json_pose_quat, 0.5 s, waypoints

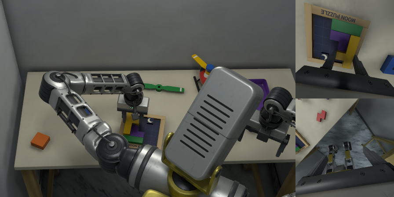R 313 -137 299, 0 0 -100, 0 -100 0, 110. L 382 324 52, 0 0 -100, -31 95 0, 50. Base. Camera -560 -125 1448, 59 25 -77, 44 -90 5
{"right": {"position": [0.313, -0.137, 0.299], "rotation": [0.000, 1.000, 0.000, 0.001], "gripper": 0.110}, "left": {"position": [0.382, 0.324, 0.052], "rotation": [0.001, -0.158, 0.987, 0.000], "gripper": 0.050}, "base": [0.000, 0.000, 0.000]}

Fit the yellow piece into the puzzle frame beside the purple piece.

{"right": {"position": [0.313, -0.138, 0.299]}, "left": {"position": [0.382, 0.325, 0.043], "gripper": 0.038}}
